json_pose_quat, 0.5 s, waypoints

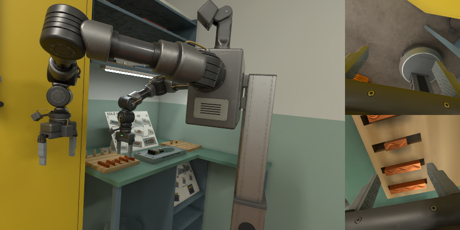R 559 -131 63, 0 0 -100, 96 -29 0, 80. L 519 362 170, 0 0 -100, 0 -100 0, 110. Base. Camera -79 934 409, 32 -94 -9, -94 -33 8
{"right": {"position": [0.559, -0.131, 0.063], "rotation": [0.000, -0.803, -0.596, 0.000], "gripper": 0.080}, "left": {"position": [0.519, 0.362, 0.170], "rotation": [0.001, 1.000, 0.000, 0.001], "gripper": 0.110}, "base": [0.000, 0.000, 0.000]}

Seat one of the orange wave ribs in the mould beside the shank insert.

{"right": {"position": [0.560, -0.132, 0.040], "rotation": [0.000, -0.804, -0.595, 0.000]}}
